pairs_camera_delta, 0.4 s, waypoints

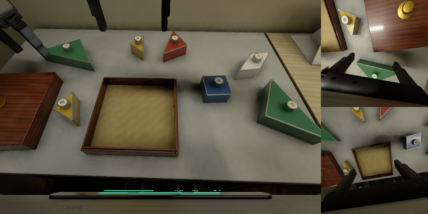R -53 -163 289, 0 53 85, 100 0 0, 110. L -361 -158 410, 18 55 82, -92 -21 34, 110. Base. Head 0 58. Camera 1258, 0 -53 -85

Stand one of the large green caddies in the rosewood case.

R: position x=+0 y=+0 z=+0 | L: position x=+2 y=-36 z=-1 rotation rx=+2.1 ry=-5.8 rz=+9.6 | base forward=+0 left=+0 turn_left=+0.0
